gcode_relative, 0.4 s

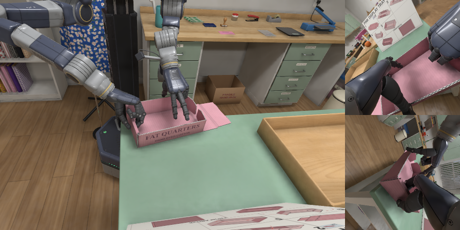R 526 -118 834, 45 5 -89, -3 100 4, 15, tips 15 32 125, 23 62 126, 6 61 125, -10 40 67, -21 39 59. L 510 32 862, 7 0 -100, -100 1 -7, 96, tips 13 31 114, 24 -106 124, 4 -153 102, -10 -40 66, -22 -39 60. Base. Camera 1032 -237 1310, -68 36 -64, 41 91 8

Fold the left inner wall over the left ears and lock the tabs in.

T1 G91 G1 X0.0 Y0.0 Z0.0 A0.0 B0.0 C0.0 S14.7
T2 G91 G1 X5.9 Y0.0 Z-8.8 A0.0 B7.4 C0.0 S96.0
